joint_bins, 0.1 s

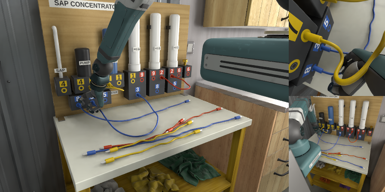R joints -26 75 71 9 137, 683 311 82, 48 69 -54, -2 -61 -79, 9, tips 18 31 106, 18 65 108, 7 44 74. Torso joints 877. Camera -136 478 404, 82 -48 -32, -51 -86 1

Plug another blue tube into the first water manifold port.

125 121 146 117 129 23 128 128 128 128 128 128 128 128 128 128
